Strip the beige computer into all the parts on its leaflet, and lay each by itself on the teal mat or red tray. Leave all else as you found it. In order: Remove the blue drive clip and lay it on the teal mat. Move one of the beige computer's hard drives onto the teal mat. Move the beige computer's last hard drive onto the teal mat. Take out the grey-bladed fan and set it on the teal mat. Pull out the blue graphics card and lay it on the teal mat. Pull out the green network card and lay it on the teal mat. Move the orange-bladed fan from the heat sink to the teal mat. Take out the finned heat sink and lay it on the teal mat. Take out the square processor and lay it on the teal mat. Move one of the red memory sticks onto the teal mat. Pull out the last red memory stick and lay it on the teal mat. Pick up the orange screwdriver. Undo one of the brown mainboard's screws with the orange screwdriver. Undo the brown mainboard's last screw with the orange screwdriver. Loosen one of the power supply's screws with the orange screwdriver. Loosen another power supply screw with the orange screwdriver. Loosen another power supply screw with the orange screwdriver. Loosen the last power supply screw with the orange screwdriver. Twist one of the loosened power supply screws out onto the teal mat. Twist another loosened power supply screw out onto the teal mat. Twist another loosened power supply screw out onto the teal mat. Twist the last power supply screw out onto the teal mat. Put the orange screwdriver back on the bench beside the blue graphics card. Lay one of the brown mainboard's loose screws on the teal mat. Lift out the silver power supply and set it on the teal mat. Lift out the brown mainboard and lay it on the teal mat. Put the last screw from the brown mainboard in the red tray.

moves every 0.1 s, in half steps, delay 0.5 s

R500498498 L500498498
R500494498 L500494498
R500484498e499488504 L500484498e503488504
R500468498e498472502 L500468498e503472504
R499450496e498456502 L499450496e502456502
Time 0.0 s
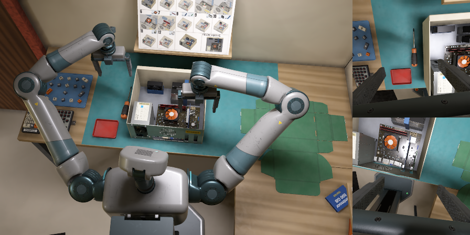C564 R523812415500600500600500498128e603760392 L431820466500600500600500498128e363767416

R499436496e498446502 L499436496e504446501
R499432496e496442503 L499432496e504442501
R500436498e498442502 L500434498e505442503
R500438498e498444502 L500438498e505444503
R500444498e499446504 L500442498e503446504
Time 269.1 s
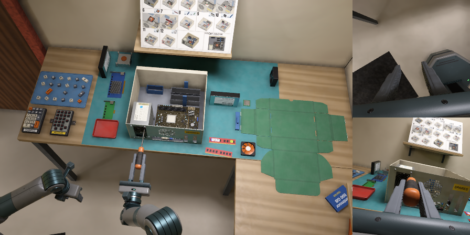C564 R461850380510499599598485490029e491777290 L389865335500600500597500477050e319823296

R502500504485500365500e502502502
R504500504485500365500e502502502
R504500504485500367500e502500502
R504500504489500397500
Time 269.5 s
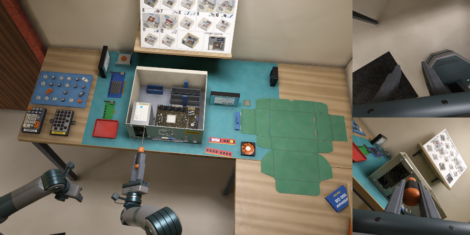C564 R461850380510499600563423493029e491777290 L389865335500600500597500477050e319823296

R504500504493500436500
hold
hold
hold
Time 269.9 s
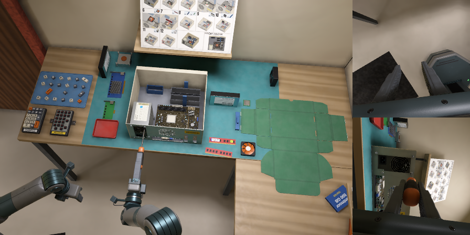C564 R460850380509500600496400500029e491777290 L389865335500600500597500477050e319823296

hold
R503500494e517504508
R500498486500500504500e534510520
R500498484504500538500e569526543
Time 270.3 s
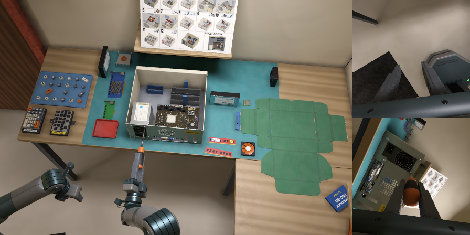C564 R461850380509500600461408504029e490776289 L389865335500600500597500477050e319822296

R500498486506500576500e591542557
R503496492512500607500e604558567
R504496496513502623500e598568566
R504496498514502631500e589572561
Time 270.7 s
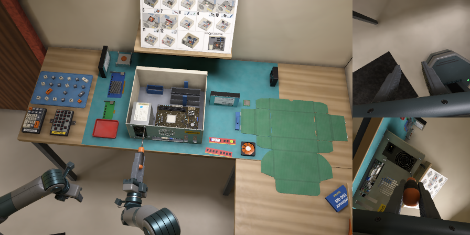C564 R461850379509500600460408504029e490776289 L389865335500600500597500477050e319822296

R504494498515502639500
R504494498516502645500
R504496498518502651500
R504496500519502653500
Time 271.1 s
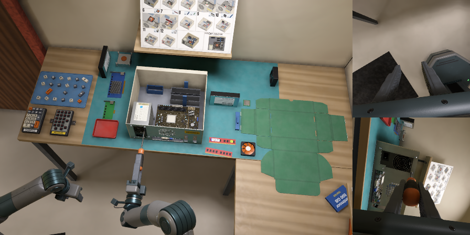C564 R460850378509501600499400501029e502781296 L389865335500600500597500477050e319822296

R504496500519502653500
R506496499519502653500e556602534
R506496499519502653500e534568520
R504496498519500653500e519538510
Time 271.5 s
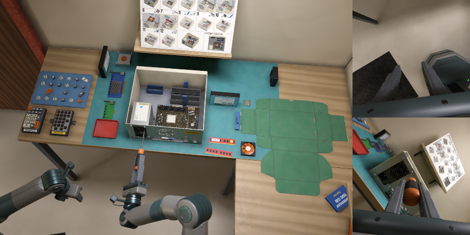C564 R460850377510501599568427493029e516793306 L389865335500600500597500477050e319822295

R502498496517500653500e511520505
R502498496517500653500e508514503
R504500498515500653500e506510501
R504500498515502653500e506508501
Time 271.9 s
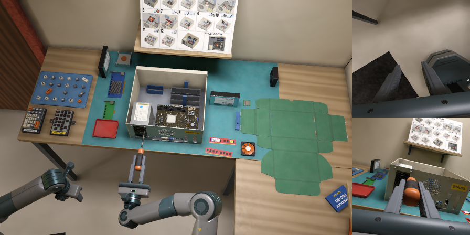C564 R461850378511501599599503489029e528811313 L389865335500600500597500477050e319822295

R502498498515502653500e504506502
R502498498517502653500e504506502
R500498500517502653500e504506502
R502498502517502653500e504502500
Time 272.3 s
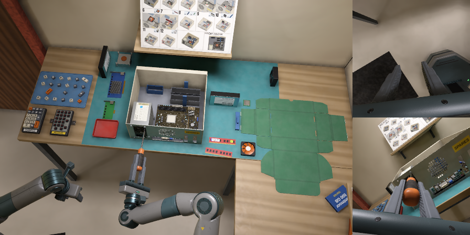C564 R461850378511501599564576492029e531816315 L389865335500600500597500477050e319823295

R502498504517502655500e506498499
R503498506517502653500e502494498
R501498510516500651500e502492498
R501498510513500621500e493478495
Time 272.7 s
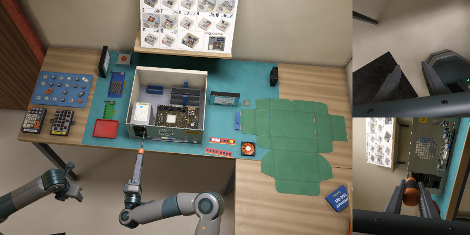C564 R461850378511502599486599499029e532816315 L389865335500600500597500477050e319822295

R501498510504500540500e474444485
R501498510495498452500e453408471
R501498510490498388500e433388461
R501498510487498359500e422382452
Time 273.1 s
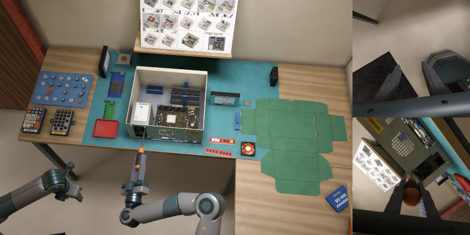C564 R461850379510502599417556507029e532816315 L389865335500600500597500477050e319823295

R504498502484498349500e405386444
R504498502483498347500
R504498502483498345500e390404434
R504500502485498347500e382418430
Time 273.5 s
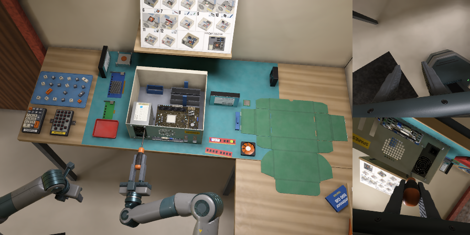C564 R461850379510502600408539508029e529809313 L389865335500600500597500477050e319823295

R504500502484498353500
R504498504485498359500e399450439
R504498504485498363500e427468456
R504498504485498363500e457484476
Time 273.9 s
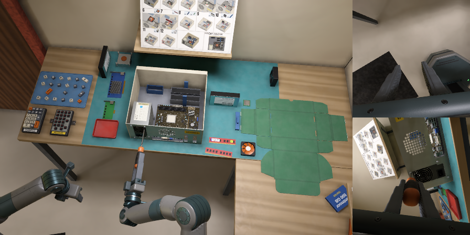C564 R461850380511502599465594502029e515791305 L389865335500600500597500477050e319823295

R504500504485498365500e479496490
R502500504485500365500e492502499
R502500504485500365500e498504502
R502500504485500365500e500504504
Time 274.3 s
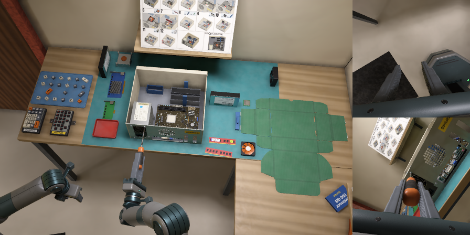C564 R461850380511501599542591495029e497779294 L389865335500600500597500477050e319823296

R502500504485500365500e502504504
R502500504485500365500e502504504
R502500504485500365500e502504504
R502500504485500365500e502502504
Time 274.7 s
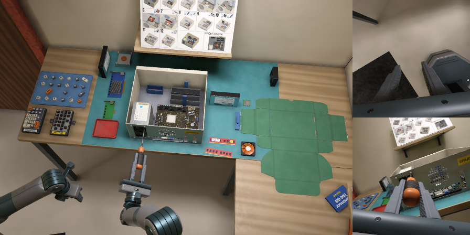C564 R461850380511500599592539490029e491777290 L389865335500600500597500477050e319823296

R502500504485500365500e502502504
R502500504485500365500e502502502
R504500504485500365500e502502502
R504500504485500365500e504500502
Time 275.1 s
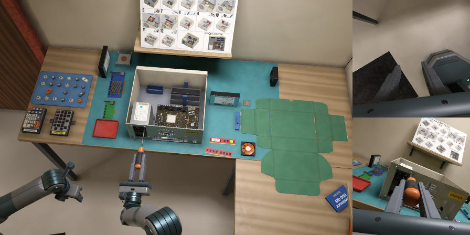C564 R461850380510499599594467490029e491777290 L389865335500600500597500477050e319823296

R504500504485500365500e504500502
R504500504485500367500e502500502
R504500504489500397500
R504500504493500436500
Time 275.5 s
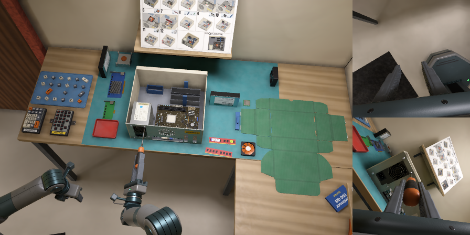C564 R460850380509499600548412495029e491777290 L389865335500600500597500477050e319822296

hold
hold
hold
hold
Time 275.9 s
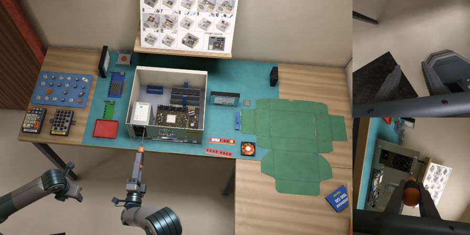C564 R460850380509500600478402502029e491777290 L389865335500600500597500477050e319823296

R501500490500500504500e526510517
R498500480502500514500e554520532
R495500476503500542500e595544560
R494496479506500574500e608558569
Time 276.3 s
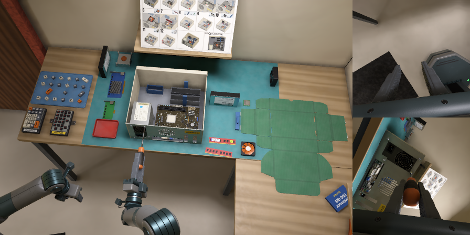C564 R461850380508500600460408503029e490776289 L389865335500600500597500477050e319822296

R492494485509500604500e602568569
R491496491511500621500e585572561
R489496493512500631500
R487496495513502635500
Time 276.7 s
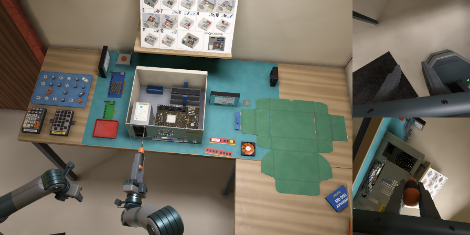C564 R460851378509500600464407503029e493777291 L389865335500600500597500477050e319823296

R490496497513502637500e553578546
R490498497513502637500e525552529
R488498497513500635500e499520510
R485496496513500635500e488506503
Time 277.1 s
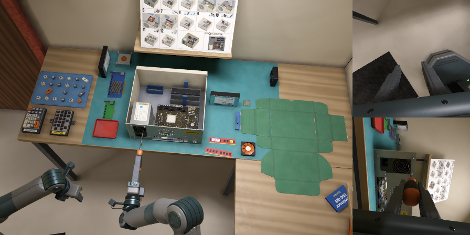C564 R458850376508501600517402500029e508786301 L389865335500600500597500477050e319822295

R485498496511500638500e486504502
R488498497511502638500e486502502
R488498497511502638500e486502502
R488498497511502638500e486504502
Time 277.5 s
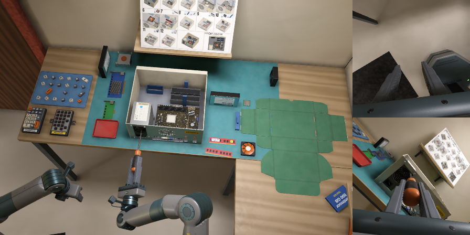C564 R456851376509501600580440494029e517797308 L389865335500600500597500477050e319822295

R485496496511502638500e482498498
R487496495513502637500e482500500
R487496495513502637500e484502500
R487496495513502637500e488506503
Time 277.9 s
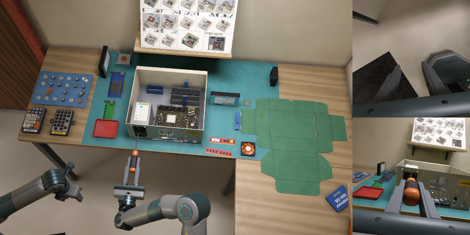C564 R454851376509501600599510491029e516798308 L389865335500600500597500477050e319822295

R487498495511502638500e490510505
R487496493511502638500e492510505
R487496493513502637500e486504502
R487498493513502637500e484502500
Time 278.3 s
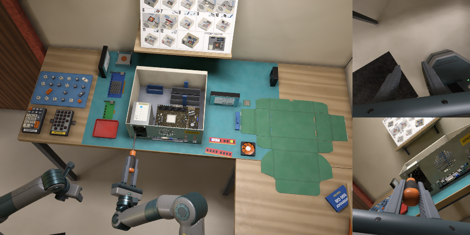C564 R452850376509501600565575493029e513798308 L389865335500600500597500477050e319823295

R487498493513502637500e484502500
R487498493513502639500e488508503
R487496493513502639500e490508503
R487496493511502636500e486502500
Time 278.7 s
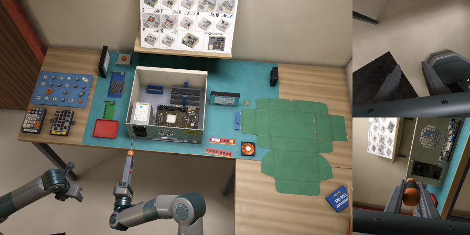C564 R449850375509502600496600498029e512798309 L389865335500600500597500477050e319822295

R485496492511502623500e477494494
R485498492509502606500e471486491
R489498493506502572500e475490493
R496498496502502540500e485494496
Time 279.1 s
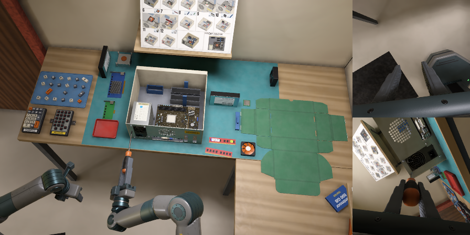C564 R447850374509502600429570505029e510798308 L389865335500600500597500477050e319822295

hold
R502498498
hold
hold
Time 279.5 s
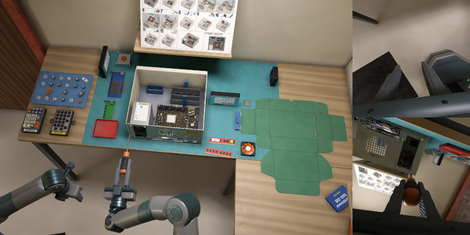C564 R444850374508502600401512508029e507798308 L389865335500600500597500477050e319823295

R501498506502500520500
R500498516502500540500
R503498526504500556500e533548527
R503496528507500562500e535550526
R505496528507500564500e535554526
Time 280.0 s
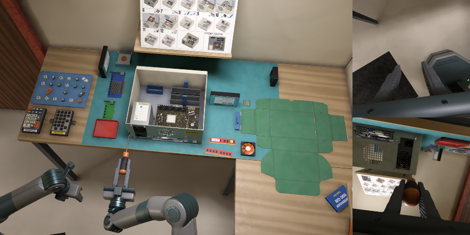C564 R444850374509502600400500509029e505797307 L389865335500600500597500477050e319822295

R502496522507500562500e533554525
R504496516505500546500
R503498508
R503498510
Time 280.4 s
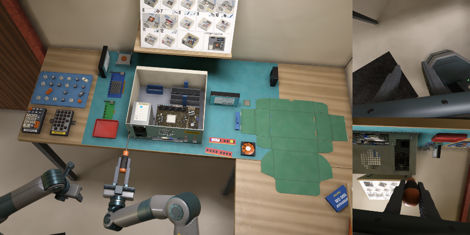C564 R444850376509503600402484509029e508801309 L389865335500600500597500477050e319822295

R504496514
hold
R505496510501500492500
R505498510497500450500e476464484
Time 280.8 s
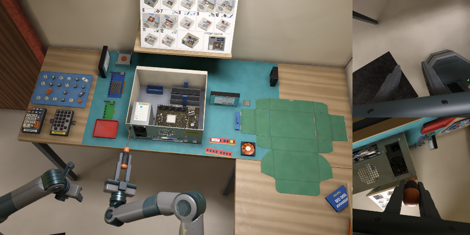C564 R444850380508503600412453508029e514808313 L389865335500600500597500477050e319822295

R505500508492500404500e450428465
R505500508488500367500e426404450
R507500505486500349500e411400439
R507500505485500341500
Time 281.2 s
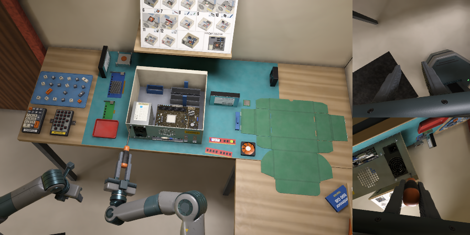C564 R444850381508503600414449508029e514809314 L389865335500600500597500477050e319822295

R509500505485498341500e397416427
R509498505485500347500e402432432
R511498505486500353500e430458451
R509496505487500359500e461482476
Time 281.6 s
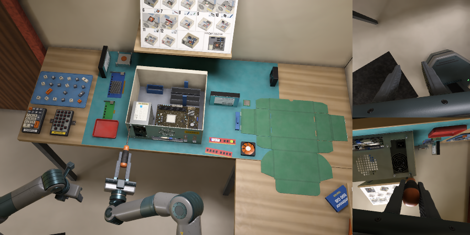C564 R444850381508503600401486509029e508801310 L389865335500600500597500477050e319823295

R511496505487500363500e479496490
R509496505487500365500e485500496
R509496505487502365500e490504499
R507496505487502365500e494508503
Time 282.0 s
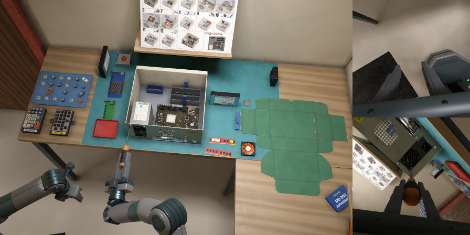C564 R444851381511503599425565506029e493787299 L389865335500600500597500477050e319823296

R507496505487502365500e499508506
R509496505487502365500e501508508
R509496505487502365500e503508508
R509496505487502365500e503508508
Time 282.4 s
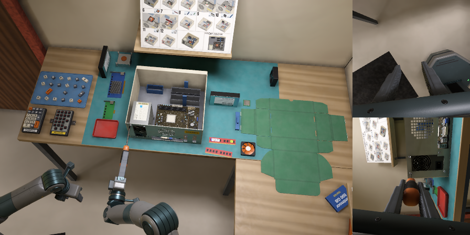C564 R444850381511501599490599500029e488784295 L389865335500600500597500477050e319822296

R507496505487504365500e503508506
R507496505487504365500e503508506
R507496505487504365500e503506506
R507496505489504364500e503506506
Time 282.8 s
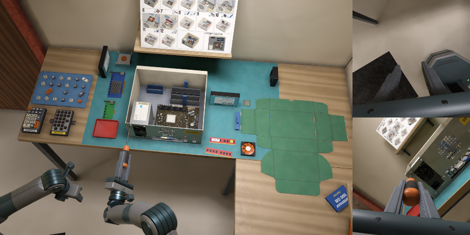C564 R444850381511499599559581494029e487784295 L389865335500600500597500477050e319822296

R507496505489502364500e494500499
R507496505489502364500e491498495
R507496505489502364500e493498495
R507496505489504364500e496500498
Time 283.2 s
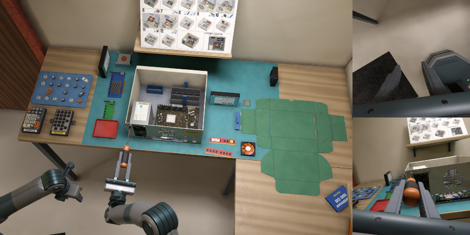C564 R444850381510498600598520491029e488785296 L389865335500600500597500477050e319823296

R507496505489502364500e498502502
R507496505489502364500e500502502
R507496505489502364500e502502502
R507496505491502364500e500504502
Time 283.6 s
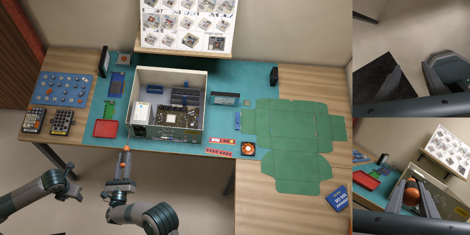C564 R444850381507498600586449493029e488784295 L389865335500600500597500477050e319822296

R507496505492502372500e503506506
R507496505494502406500e503508508
R507496505498502446500
hold
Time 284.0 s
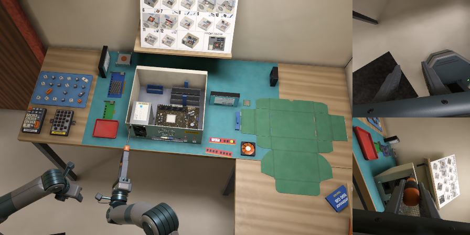C564 R444850382506500600530405498029e488783295 L389865335500600500597500477050e319822296

hold
hold
hold
R501496494e505506506
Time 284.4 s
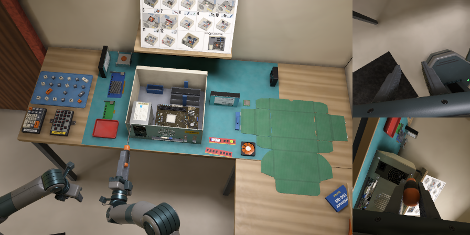C564 R444850382507501600463407504029e489783295 L389865335500600500597500477050e319822296

R500498486501502506500e513512513
R500496486505502546500e540530534
R501496488510502591500e564554555
R501496494514500627500e584576569
